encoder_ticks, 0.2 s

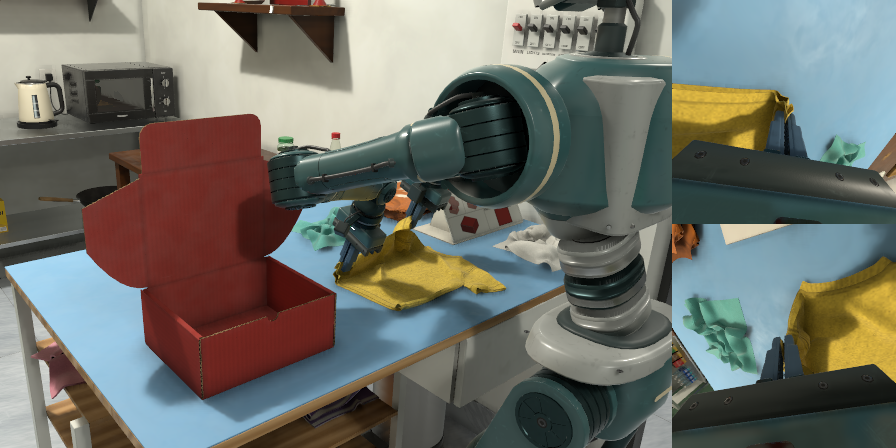R joints 87 38 -112 95 -116 54 -28, 541 -170 80, 37 5 -93, -92 -11 -38, 4. L joints 70 21 -97 90 48 -74 172, 508 61 40, 37 5 -93, 93 4 37, 3. Torso joints 440. Base. Camera -428 869 570, 72 -60 -33, -63 -78 3
3037,2482,775,3134,729,2663,1734,4,2843,2288,942,3077,2592,1208,4002,3,440,0,0,2048

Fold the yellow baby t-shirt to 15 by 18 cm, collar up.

3020,2516,773,3199,636,2658,1854,0,2770,2299,1010,3109,2487,1163,4005,0,440,0,0,2048
